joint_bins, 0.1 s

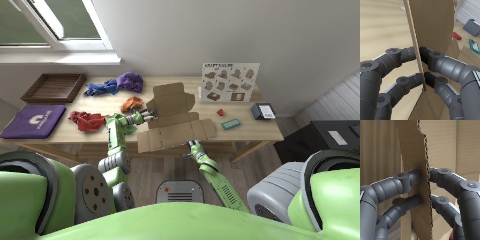R joints -27 -54 31 107 0 -41 33, 381 -71 853, 72 26 -64, 65 7 76, 0, tips 18 -4 142, 18 8 145, -18 9 145, -18 -6 142. L joints 26 -4 49 30 108 -96 39, 587 178 910, 53 -81 -23, -72 -58 39, 0, tips 19 3 143, 18 -9 145, -18 -2 144, -18 10 148. Torso joints 760. Base. Head 0 58. Camera 99 1 1592, 53 -1 -85, -1 -100 0

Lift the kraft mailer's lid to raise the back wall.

128 128 128 128 127 128 129 0 128 128 128 128 128 127 128 128 128 128 128 128 129 123 132 134 130 116 120 0 128 128 128 128 128 129 128 128 128 128 128 126 128 128 128 128 128 128
